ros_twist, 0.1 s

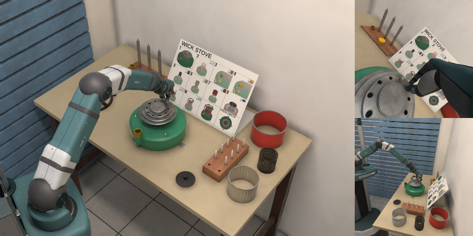R 664 355 167, 5 3 -100, 87 49 6, 0, tips 15 38 124, 16 56 125, 7 44 64. Base. Camera -6 -870 1427, 36 61 -70, 86 -51 0

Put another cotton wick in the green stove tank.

twist: {linear: {x: 0.000, y: 0.000, z: 0.000}, angular: {x: 0.00, y: 0.00, z: 0.00}}
gripper: {position: 0.000}
thumb: {thumb_x: 0.001, thumb_y: -0.029, thumb_z: 0.010}
index: {index_x: 0.000, index_y: 0.032, index_z: 0.010}
middle: {middle_x: 0.000, middle_y: 0.000, middle_z: 0.000}
cmd_vel: {linear: {x: 0.000, y: 0.000}, angular: {z: 0.00}}
